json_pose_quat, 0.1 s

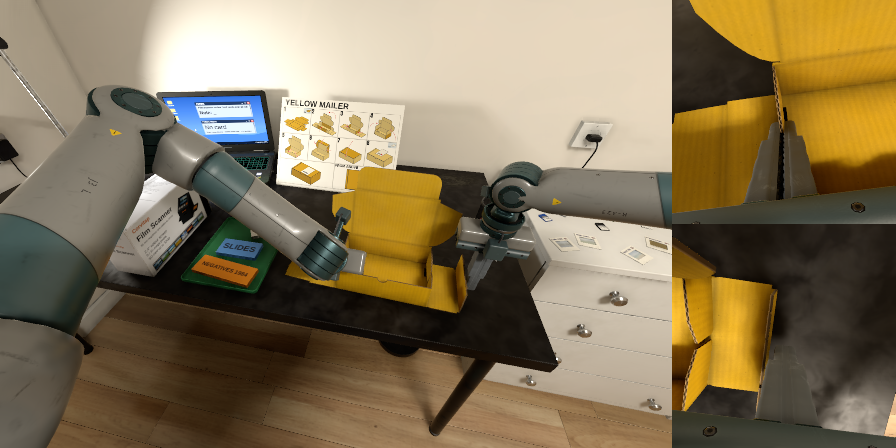R 601 -198 40, 1 0 -100, -5 -100 0, 0. L 626 103 19, 66 -3 -75, -4 -100 0, 2. Base. Head 12 40. Camera 133 17 560, 75 16 -64, 21 -98 0
{"right": {"position": [0.601, -0.198, 0.040], "rotation": [0.002, -1.000, 0.023, -0.004], "gripper": 0.000}, "left": {"position": [0.626, 0.103, 0.019], "rotation": [0.008, 0.935, -0.018, 0.353], "gripper": 0.002}, "base": [0.000, 0.000, 0.000], "head": [0.210, 0.697]}

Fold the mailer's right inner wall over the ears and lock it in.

{"right": {"position": [0.600, -0.226, 0.025], "rotation": [0.001, -1.000, 0.023, -0.002], "gripper": 0.003}, "left": {"position": [0.627, 0.104, 0.000], "rotation": [0.005, 0.939, -0.014, 0.343], "gripper": 0.000}, "base": [0.000, 0.000, 0.001], "head": [0.208, 0.697]}
